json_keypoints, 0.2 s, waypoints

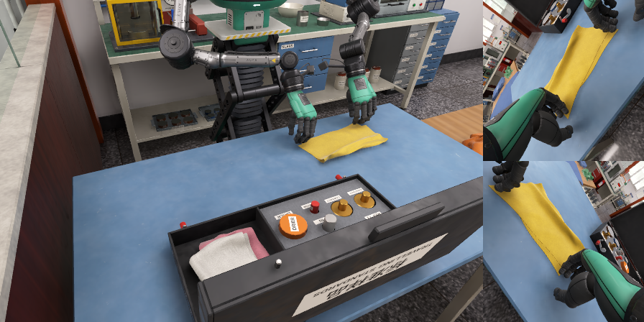R 437 -39 19, -6 -21 -98, 95 30 -12, 28, tips 14 25 125, 21 68 125, 4 68 126, -13 69 122, -27 70 110. L 418 201 18, -5 19 -98, -96 27 10, 24, tips 15 -27 124, 21 -66 125, 4 -66 125, -13 -67 122, -28 -68 109. Base. Camera 1114 -537 546, -72 33 -61, 41 91 1
{"right": {"points": [443.6, -13.8, 136.2, 414.1, -45.9, 21.9, 459.6, -31.3, 16.2], "thumb": [14.4, 25.0, 124.7], "index": [20.9, 68.1, 125.5], "middle": [4.1, 68.1, 125.5], "ring": [-12.7, 68.7, 121.9], "little": [-27.2, 70.2, 109.6]}, "left": {"points": [424.2, 178.0, 136.1, 397.5, 206.8, 20.6, 439.4, 194.8, 16.2], "thumb": [15.1, -27.3, 124.2], "index": [21.3, -65.9, 125.4], "middle": [4.2, -66.3, 125.2], "ring": [-12.6, -67.2, 121.8], "little": [-28.0, -68.4, 109.4]}, "base": [0.0, 0.0, 0.000]}

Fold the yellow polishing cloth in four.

{"right": {"points": [444.8, -20.7, 133.8, 415.0, -52.3, 19.4, 460.6, -37.8, 13.7], "thumb": [14.5, 24.9, 124.7], "index": [21.7, 69.8, 125.5], "middle": [4.1, 67.8, 125.5], "ring": [-12.7, 68.3, 121.8], "little": [-27.1, 70.3, 109.6]}, "left": {"points": [424.6, 183.3, 134.2, 396.8, 212.1, 18.9, 438.9, 200.1, 14.2], "thumb": [15.4, -27.4, 124.2], "index": [20.7, -68.4, 125.8], "middle": [4.2, -66.8, 125.2], "ring": [-12.6, -67.3, 121.7], "little": [-27.9, -68.6, 109.4]}, "base": [-0.3, 0.6, 0.000]}
